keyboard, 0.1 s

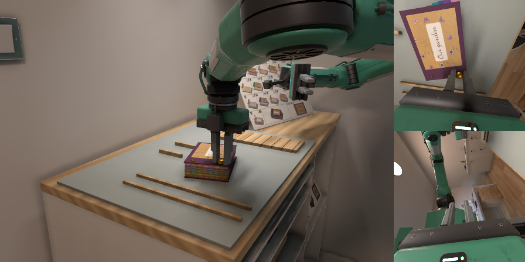R 314 131 865, -4 0 -100, 0 100 0, 22. L 58 272 678, 0 100 -1, 85 0 -53, 18. Base. Camera 335, 0 29 96, 100 0 0

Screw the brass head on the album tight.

L> e4 x6
